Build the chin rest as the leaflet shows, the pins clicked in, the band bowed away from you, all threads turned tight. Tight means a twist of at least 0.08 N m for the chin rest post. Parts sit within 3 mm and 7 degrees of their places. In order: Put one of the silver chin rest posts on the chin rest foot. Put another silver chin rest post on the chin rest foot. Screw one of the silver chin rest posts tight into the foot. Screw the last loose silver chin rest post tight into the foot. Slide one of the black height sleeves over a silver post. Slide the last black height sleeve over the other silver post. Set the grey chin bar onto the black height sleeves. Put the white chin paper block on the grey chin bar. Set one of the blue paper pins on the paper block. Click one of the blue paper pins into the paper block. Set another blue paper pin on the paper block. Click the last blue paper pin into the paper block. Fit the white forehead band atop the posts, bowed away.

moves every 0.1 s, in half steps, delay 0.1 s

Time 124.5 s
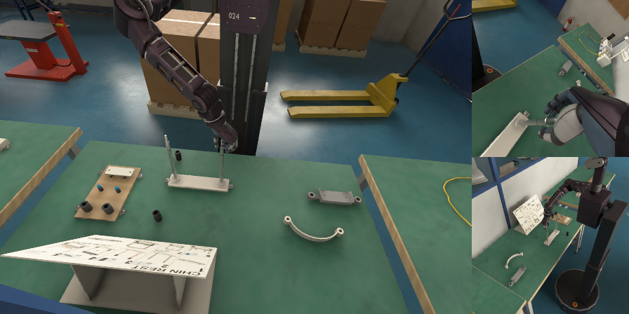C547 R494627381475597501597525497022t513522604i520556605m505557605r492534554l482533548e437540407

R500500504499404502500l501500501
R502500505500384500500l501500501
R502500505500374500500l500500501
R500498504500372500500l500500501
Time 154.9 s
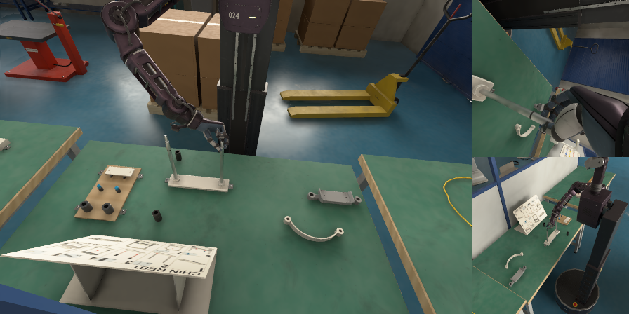C547 R493628381549563440570512570005t512528605i525546604m506546604r491535547l482535543e421549421

Rm498485491r500501500
Rt503522491i494492497m499493496
Rt500499500i500501500m501500500r500499500
Rt500497500i501502500m501502500r500499500
Rt501496500i503504500m500503500
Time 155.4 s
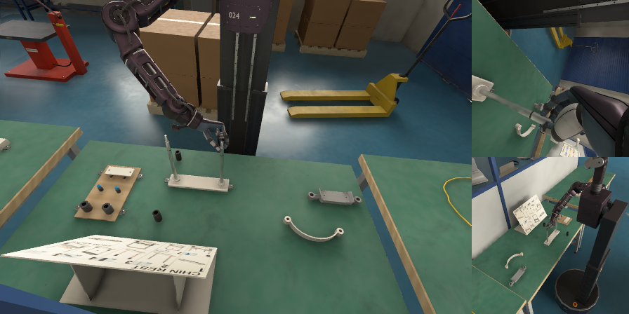C547 R493628381548563440571512570007t512527605i524547604m506547604r492536547l482535543e421549421

Rt500490499i502510500m500510499r500500501l500499502
Rt500493500i498513501m500511500r500499503l500499503
Rt500496500i496509501m499509500l500498505
Ri495502501m499503501r500499506l500499503
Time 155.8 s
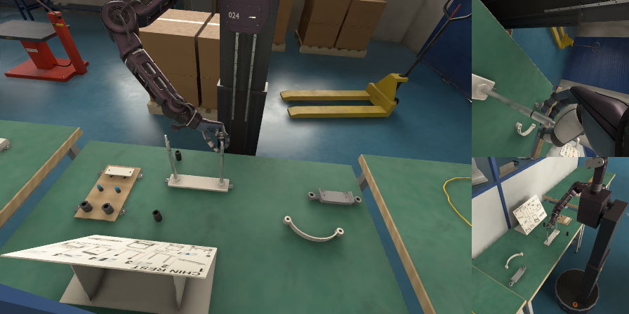C547 R493628381548563439571513569024t513519604i526556604m507556604r492535548l482534544e421549422

Rt500501500i496499501m499499501l500500502
Rl501500501
Rt500501500r500500502l501499503
hold
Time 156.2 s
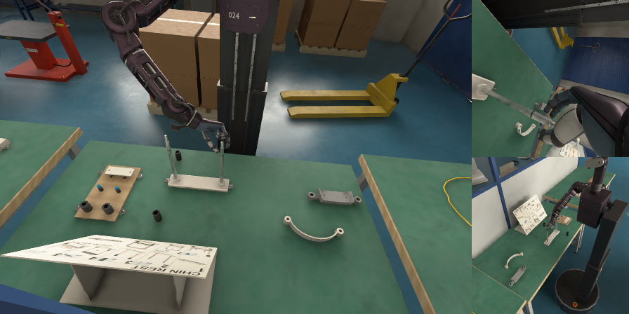C547 R493628381548563439571513569027t513519604i521559606m505559605r492534554l482533548e421549422

hold
R493474514t500493500i499507500m500507500
R481448526t500492500i499508500m500508500
R466432528498496504500
R456434521498492508500t500497500
